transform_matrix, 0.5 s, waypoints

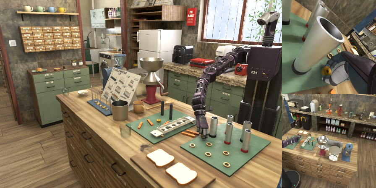R 641 -118 927, 0 0 -100, 71 70 0, 20, tips 13 23 104, 20 56 106, 5 55 105, -9 35 47, -18 35 43. Base. Camera 1618 302 1537, -69 -64 -33, -68 73 -1
matrix: -0.702 0.713 -0.002 0.641 0.713 0.702 0.001 -0.118 0.002 -0.001 -1.000 0.927; gripper: 0.020; thumb: 0.013 0.023 0.104; index: 0.020 0.056 0.106; middle: 0.005 0.055 0.105; ring: -0.009 0.035 0.047; little: -0.018 0.035 0.043
base: 0.000 0.000 0.000

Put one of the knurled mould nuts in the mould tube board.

matrix: -0.701 0.713 -0.001 0.641 0.713 0.701 -0.001 -0.118 0.000 -0.001 -1.000 0.930; gripper: 0.025; thumb: 0.013 0.019 0.105; index: 0.020 0.059 0.106; middle: 0.005 0.058 0.106; ring: -0.009 0.036 0.047
